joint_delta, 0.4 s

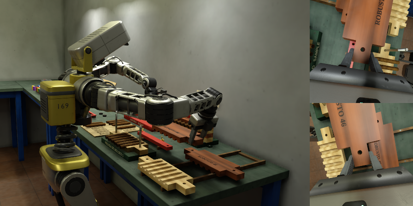R joints 86 80 -83 98 -69 86 -73, 402 -366 1006, 0 38 -92, 100 0 0, 44. L joints 107 18 -108 101 -69 47 -15, 402 -70 1006, 0 -47 -88, -100 0 0, 44. Torso joints 432. Base. Camera -404 -1316 1400, 52 83 -19, 85 -53 3

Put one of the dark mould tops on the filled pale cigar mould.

R550449505680503459729486 L557739497666530559427486
